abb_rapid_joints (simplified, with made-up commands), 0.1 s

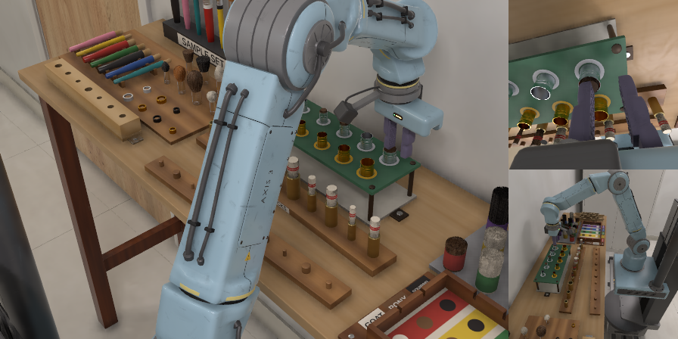R joints -16 23 -1 95 -20 72 -5, 541 133 110, 0 0 -100, -1 -100 0, 23. Torso joints 404. Base. Camera -193 -477 765, 48 64 -60, 78 -63 -5
MoveAbsJ [-16.4,23.3,-1.3,95.2,-19.6,72.4,-4.7], v10, fine, tool0;
g_MoveTo 23.4;
Set_torso [403.6];
Set_base [0.0,0.0,0.0];

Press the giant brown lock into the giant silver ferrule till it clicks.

MoveAbsJ [-17.5,21.8,-1.2,93.2,-21.3,76.7,-4.8], v150, fine, tool0;
